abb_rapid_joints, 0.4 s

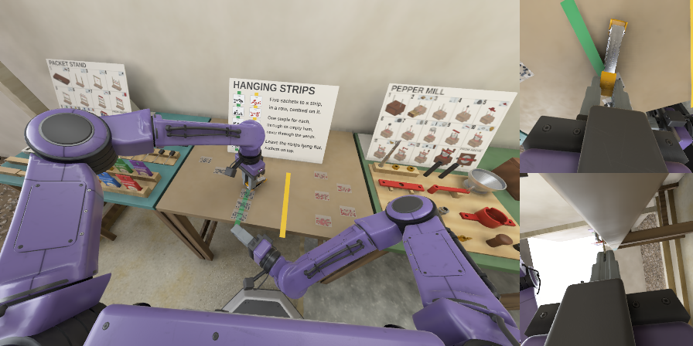R joints 76 24 50 127 -76 78 6, 340 95 762, 59 81 0, 0 0 -100, 2. L joints 115 20 60 92 -39 -88 43, 499 68 804, -5 5 -100, -68 -73 0, 20. Torso joints 595. Base. Camera 127 5 1307, 64 4 -76, 7 -100 0
T_ROB_R: MoveAbsJ [76.2,24.0,49.6,126.7,-75.6,78.3,6.2], vmax, fine, tool0;
T_ROB_R: g_MoveTo 1.5;
T_ROB_L: MoveAbsJ [115.2,20.2,59.5,91.8,-38.7,-87.8,43.0], vmax, fine, tool0;
T_ROB_L: g_MoveTo 19.8;
Set_torso [594.9];
Set_base [0.0,0.0,0.0];

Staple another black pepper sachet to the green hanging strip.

T_ROB_R: g_MoveTo 0.0;
T_ROB_L: g_MoveTo 31.8;
